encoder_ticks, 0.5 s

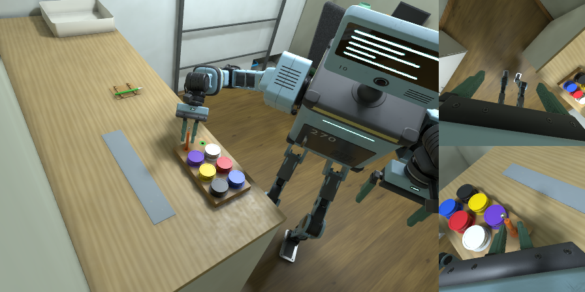R joints -15 47 63 131 88 -70 -19, 361 -480 72, 66 26 -70, 37 -93 0, 24. L joints 138 25 -70 91 -74 116 -107, 486 112 282, 0 0 -100, 0 -100 0, 110. Torso joints 324. Base. Camera 1032 -152 791, -68 -21 -70, -44 89 16
1883,2587,2766,3542,3044,1251,1831,24,3616,2328,1256,3086,1207,3363,830,110,324,0,0,2048

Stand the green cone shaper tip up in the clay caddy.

1871,2565,2835,3539,3089,1202,1811,24,3616,2328,1256,3086,1207,3363,830,110,324,0,0,2048
